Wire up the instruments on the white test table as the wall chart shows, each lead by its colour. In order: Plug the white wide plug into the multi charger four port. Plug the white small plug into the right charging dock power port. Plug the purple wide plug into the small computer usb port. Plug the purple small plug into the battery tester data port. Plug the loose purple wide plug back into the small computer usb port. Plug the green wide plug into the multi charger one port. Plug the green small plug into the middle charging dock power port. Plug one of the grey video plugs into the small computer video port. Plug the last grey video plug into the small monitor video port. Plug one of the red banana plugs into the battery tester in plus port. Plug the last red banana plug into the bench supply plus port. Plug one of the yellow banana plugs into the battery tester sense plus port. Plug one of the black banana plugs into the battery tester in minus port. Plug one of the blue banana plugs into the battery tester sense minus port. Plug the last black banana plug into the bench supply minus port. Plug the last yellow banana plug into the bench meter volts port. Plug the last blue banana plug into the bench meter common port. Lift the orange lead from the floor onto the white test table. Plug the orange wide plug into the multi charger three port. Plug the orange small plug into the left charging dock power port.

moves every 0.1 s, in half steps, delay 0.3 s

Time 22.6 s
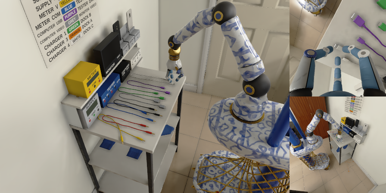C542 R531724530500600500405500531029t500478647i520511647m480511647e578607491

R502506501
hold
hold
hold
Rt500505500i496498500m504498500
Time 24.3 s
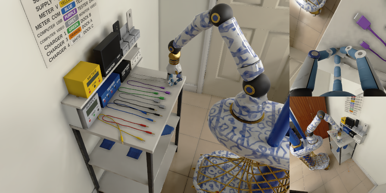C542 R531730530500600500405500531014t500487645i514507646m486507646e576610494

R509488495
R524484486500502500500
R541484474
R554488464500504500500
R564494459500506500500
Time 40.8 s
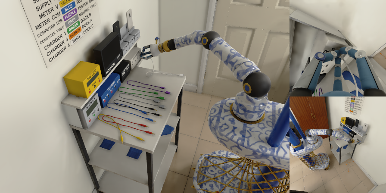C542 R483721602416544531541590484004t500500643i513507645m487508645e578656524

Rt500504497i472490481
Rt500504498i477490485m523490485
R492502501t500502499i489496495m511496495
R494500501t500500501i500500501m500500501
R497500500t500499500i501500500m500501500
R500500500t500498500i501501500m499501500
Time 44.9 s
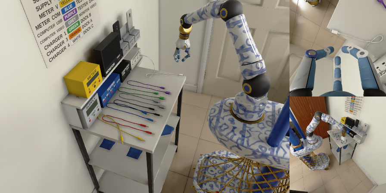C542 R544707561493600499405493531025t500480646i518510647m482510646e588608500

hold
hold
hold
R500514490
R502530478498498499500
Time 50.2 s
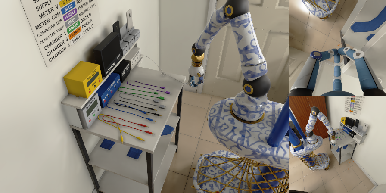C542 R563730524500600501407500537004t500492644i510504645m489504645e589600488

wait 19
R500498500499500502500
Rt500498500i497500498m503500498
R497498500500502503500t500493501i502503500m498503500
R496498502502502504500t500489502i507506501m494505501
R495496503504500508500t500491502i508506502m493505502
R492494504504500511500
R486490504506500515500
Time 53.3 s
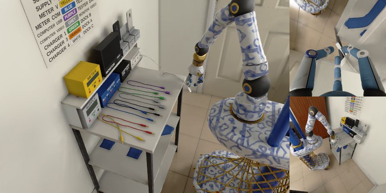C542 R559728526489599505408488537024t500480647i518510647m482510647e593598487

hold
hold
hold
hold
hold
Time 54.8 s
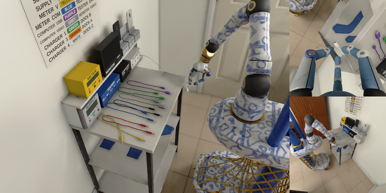C542 R561730532458589481410462520025t500480646i518510646m482510646e620608506

R503502502495496506500
R502500501
R500500500500500500500
hold
R498502499
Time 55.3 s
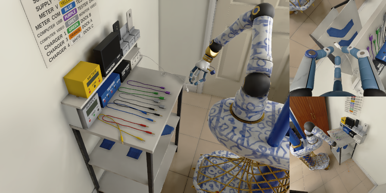C542 R563731534451581469413453514025t500480646i518510646m482510646e630619514

R494512498
R488524496498502499500
R481534492497502498500
R477538490497502498500
R480536489
R483530492
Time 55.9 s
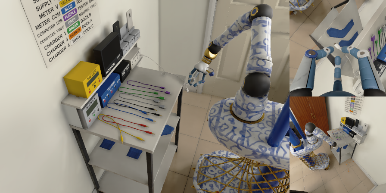C542 R561735533451581469413453515025t500480646i518510646m482510646e629621515

R488520493
R492512494
hold
hold
hold
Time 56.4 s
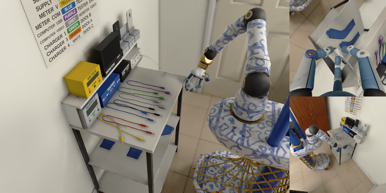C542 R556742531451581468413454516025t500480646i518510646m482510646e626627520

R499500502494504501500t500505500i496498500m504498500
R499500502490506500500
R500500503491504498500t500505500i496498500m504498500
Rt500505500i496498500m504497500
R500500500t500505500i496498500m504497500
Rt500505500i496498500m504497500
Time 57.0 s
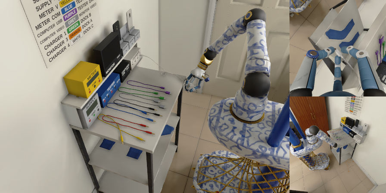C542 R556743531451580467413454519021t500482647i516509647m484509647e626628521

Rt500505500i495497500m505498500
Rt500505500i495497500m505498500
Rt500505500i499500499m501500499
Rt500502499i495498497m505498497
Rt500504497i491495494m509495494
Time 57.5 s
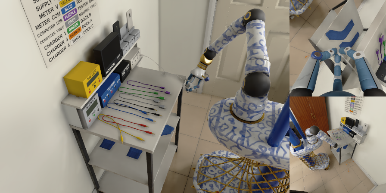C542 R556743531451580465413456521006t500491647i511506647m490505647e625628521

hold
Ri492496496m509496496
Rm509497496
hold
Ri491497496
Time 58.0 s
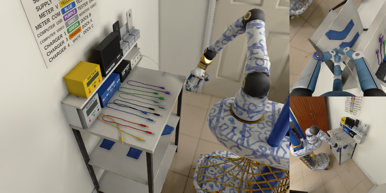C542 R556743531451580465413456521002t500494646i509505646m490504646e625628521

R504496501504498498500m510497495
R511490506512498492500i490497495
R527480514527496483500t500504498
R545472523543494475500
R561466536555492470500
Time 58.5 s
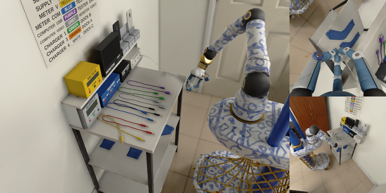C542 R557742531452581466412456519002t500494646i509505647m491504647e625627521

R569462548560492466500
R568454562565488467500
R561446571566484471500
R542440579563478476500m511498495
R520436585559472478500
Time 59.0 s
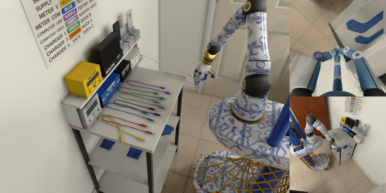C542 R572735541475597504403475498001t500494646i509505647m491504647e616608506

R494434585554466477500
R474434581551462474500
R455438576548456472500t500503498
R439444574546452468500
R428454568544452464500
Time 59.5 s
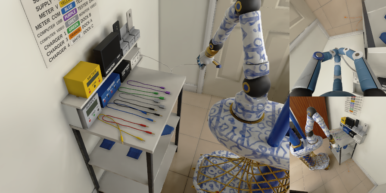C542 R578720563486586549405503468001t500494646i509505647m491504647e600598490

R419462560542452460500
R415468550541454458500e400542474
R412470543542454457500
R414474537542456454500t500502499i490497495
R414476531541458451500
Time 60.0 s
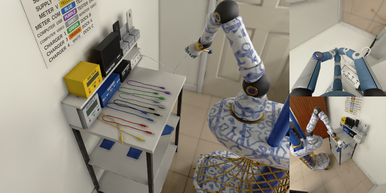C542 R560707581483568571434545441001t500495645i509505647m491504647e578602483

R415478527541460451500
R417478524544462451500
R418478519543464450500
R419476515544464448500
R424478511544466448500e437598457
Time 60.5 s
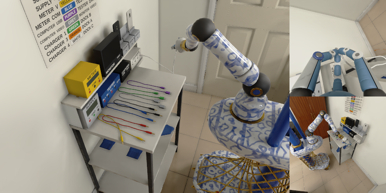C542 R540701589477551583478581445001t500494645i509505647m491504647e554616475

R424478509544468448500
R427478508545470446500i490498495
R428480504545472446500
R430482501545472447500t500501499
R433484500545474447500
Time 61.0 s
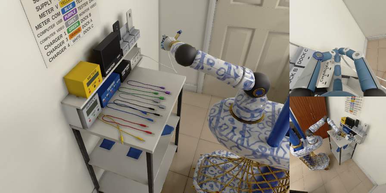C542 R518694593467529590537592485001t500494645i509505647m491504647e537639464

R436486500546476445500
R437488499546478445500m512498494e497624495
R440490498546478445500e507628501
R441494497548478446500e515620510
R450498496544482451500t500501500e519600518
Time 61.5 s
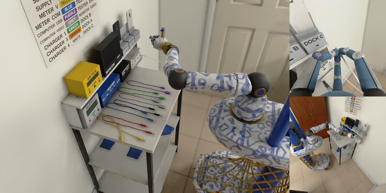C542 R502689594457514589572565525002t500494645i509505647m491504647e530667458

R458500498538484459500i489497495
R470500499526488470500
R484502500518494481500
R493500499510496490500
hold
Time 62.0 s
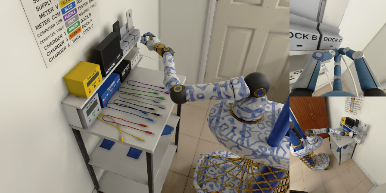C542 R488687593446503584583513554002t500494645i509505647m491504646e533692460

hold
R500504503502498501500
R499508504
R501512506502496501500
R499512504502496501500
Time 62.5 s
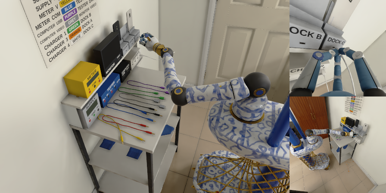C542 R486687593443501582582500557002t500494645i509505647m491504646e535697462

hold
hold
hold
R502500501
hold
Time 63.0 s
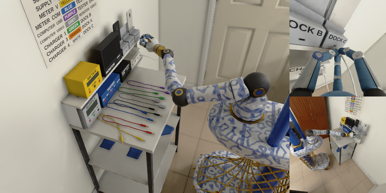C542 R486690594441499581581500559002t500494645i509505647m491504646e536700464

R502498501
R502498501
hold
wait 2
R496500502500502497500
R490498503
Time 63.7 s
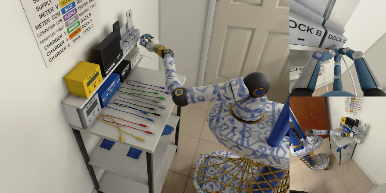C542 R486689594441499581581500559002t500494645i509505647m491504646e536700465

R489498501500504497500
R489498501498504499500
R490500503498502499500
R492500504
R495500503
R493500502
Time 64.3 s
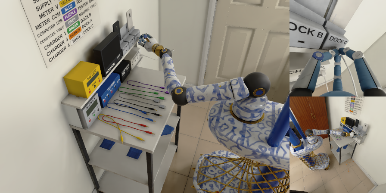C542 R484689595443501582582499557002t500494645i509505647m491504646e536698465

hold
hold
Ri488497494m511498495
hold
hold
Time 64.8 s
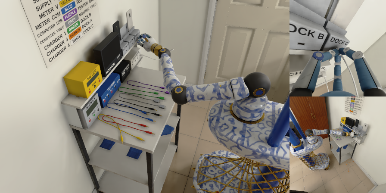C542 R483689595443501582582499557001t500494645i509505647m491505646e536697465

hold
hold
R496500502
R492500504t500505498i482494490m518495490
R491500505t500511494i476490484m524491484
R488500506500500500500t500512493i474489482m525490482
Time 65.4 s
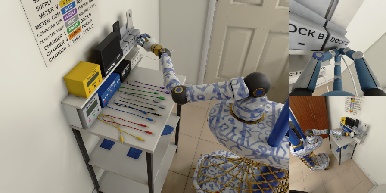C542 R483689595443501582582499557001t500494645i509505647m491505646e536697465

R484500508499500502500t500510494m525490483
R482502506m525491484
R481502508t500508495i475490483
hold
R487502507t500511493i478486484m522487484
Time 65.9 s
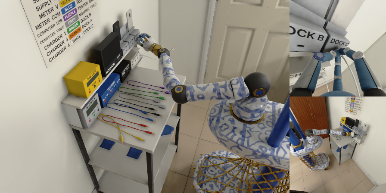C542 R482689596444501583583500556000t500498644i509506646m492505646e535697466

hold
hold
R492502507502500501500i477489484
hold
R495500503t500505497i486494492m513494492
